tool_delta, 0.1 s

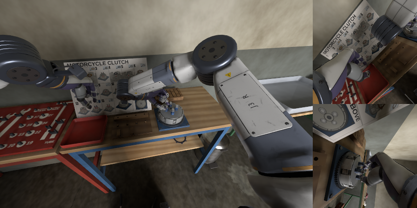R 49 373 419, 72 64 -26, 41 -8 91, 12, tips 14 28 124, 15 66 125, 7 43 73, -10 40 65, -22 40 58. L -252 273 325, 0 100 0, -9 0 -100, 11, tips 15 -28 124, 15 -66 126, 7 -43 74, -10 -40 66, -22 -39 59. Base. Camera 1306, 0 65 76, 100 0 0

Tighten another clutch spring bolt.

R500500500500500500501t500500500i500500500m500500500r500500500l500499501 L500500500500500500501t500500500i500500500m500500500r500500500l501500500
